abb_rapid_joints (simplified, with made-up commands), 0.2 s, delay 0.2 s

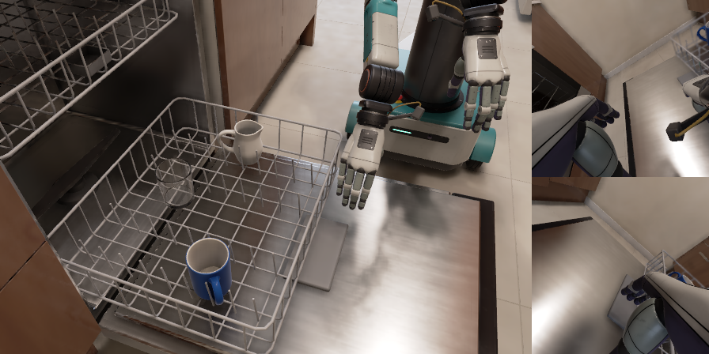R joints 10 0 -13 77 -16 -35 22, 482 -104 68, 0 0 -100, 100 0 0, 93, tips 15 -10 122, 21 103 119, 4 105 123, -13 105 119, -28 101 98. L joints -9 -7 -28 119 -43 -70 44, 381 40 244, 0 0 -100, -94 -34 0, 93, tips 15 10 122, 21 -103 119, 4 -105 123, -13 -106 119, -28 -102 98. Torso joints 134. Camera 1151 -82 725, -67 -25 -70, -35 94 0
T_ROB_R: MoveAbsJ [10.4,-0.4,-12.8,77.2,-15.8,-35.1,22.0], v10, fine, tool0;
T_ROB_R: g_MoveTo 93.1;
T_ROB_R: Set_thumb [14.8,-9.7,122.0];
T_ROB_R: Set_index [21.3,103.4,119.1];
T_ROB_R: Set_middle [3.9,105.1,122.9];
T_ROB_R: Set_ring [-12.5,105.4,119.5];
T_ROB_R: Set_little [-28.4,101.5,98.4];
T_ROB_L: MoveAbsJ [-8.7,-6.9,-28.2,118.7,-42.7,-69.8,43.7], v10, fine, tool0;
T_ROB_L: g_MoveTo 93.1;
T_ROB_L: Set_thumb [15.0,9.7,122.0];
T_ROB_L: Set_index [21.3,-103.4,119.1];
T_ROB_L: Set_middle [4.0,-104.9,122.9];
T_ROB_L: Set_ring [-12.6,-105.6,119.4];
T_ROB_L: Set_little [-28.4,-101.5,98.4];
Set_torso [134.0];

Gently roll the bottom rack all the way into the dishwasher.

T_ROB_R: MoveAbsJ [10.6,3.3,-15.0,78.0,-13.6,-35.6,24.4], v80, fine, tool0;
T_ROB_L: MoveAbsJ [-8.7,-6.9,-28.3,118.8,-42.7,-70.0,43.7], v10, fine, tool0;
Set_torso [133.1];
